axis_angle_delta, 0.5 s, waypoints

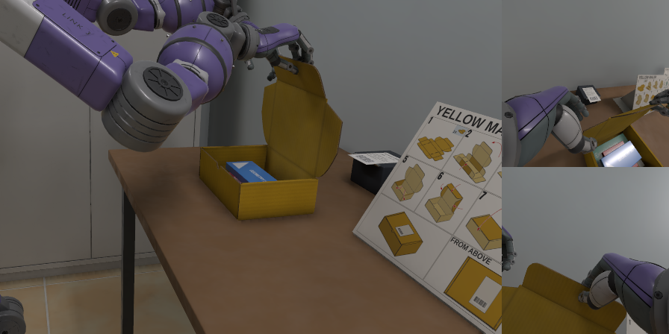R 663 -23 1045, 71 21 -67, 69 -1 72, 0, tips 15 40 124, 21 52 126, 6 52 124, -13 51 122. L 681 183 1013, -25 -70 -67, -97 18 17, 43, tips 15 -18 124, 21 -76 125, 4 -76 125, -13 -76 122. Base. Camera 141 -990 1172, 39 87 -31, 92 -39 8

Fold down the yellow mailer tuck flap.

right position: 1.1 -0.1 -5.9; rotation: 0.00 -1.00 -0.03 27.7; thumb: 0.5 3.8 -2.3; index: -0.2 -2.6 -1.4; middle: -0.1 -1.0 -0.5; ring: 0.2 -0.8 -0.4
left position: 0.1 0.0 -0.1; rotation: 0.42 0.91 0.00 0.1; gripper: 4.3; thumb: 0.0 0.0 0.0; ring: 0.0 0.0 0.0
base: 0.0 0.0 0.0
